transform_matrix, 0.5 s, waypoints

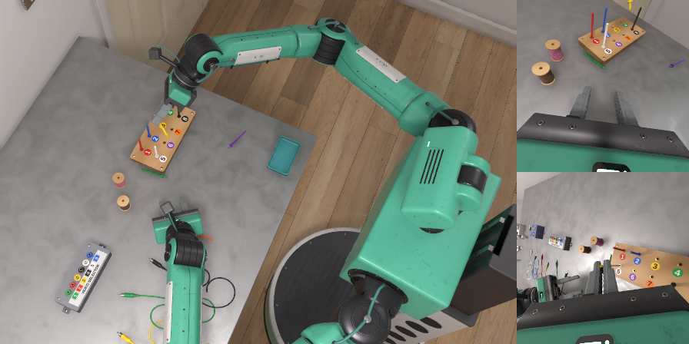R 714 35 156, 23 67 -71, 48 -71 -51, 4. L 585 178 56, 56 -57 -60, -71 -70 0, 40. Camera 264 551 1457, 12 -37 -92, -87 -49 8
right matrix: 0.847 0.478 0.234 0.714 0.218 -0.713 0.666 0.035 0.485 -0.513 -0.708 0.156; gripper: 0.004
left matrix: 0.422 -0.715 0.558 0.585 -0.433 -0.699 -0.569 0.178 0.796 -0.002 -0.605 0.056; gripper: 0.040

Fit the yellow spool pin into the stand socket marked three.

right matrix: 0.433 0.741 0.513 0.750 0.396 -0.668 0.630 -0.004 0.810 -0.069 -0.583 0.140; gripper: 0.000
left matrix: 0.425 -0.713 0.557 0.585 -0.429 -0.701 -0.570 0.178 0.797 0.003 -0.604 0.054
